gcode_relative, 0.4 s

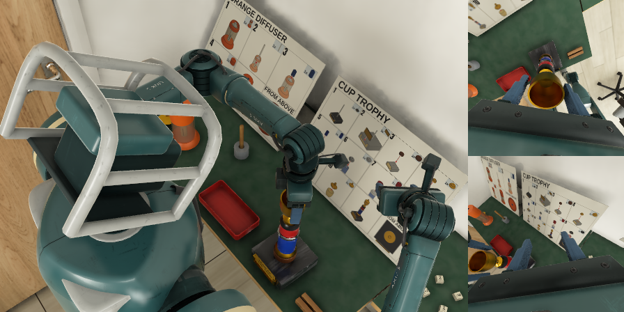R 559 -107 1115, 42 60 -68, 82 -58 0, 59. L 398 14 1035, 0 0 -100, -55 -83 0, 68. Base. Camera -41 -436 2021, 32 51 -80, 84 -54 0

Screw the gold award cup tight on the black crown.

T2 G91 G1 X0.2 Y1.9 Z-0.4 A-0.1 B0.1 C47.1 S68.1
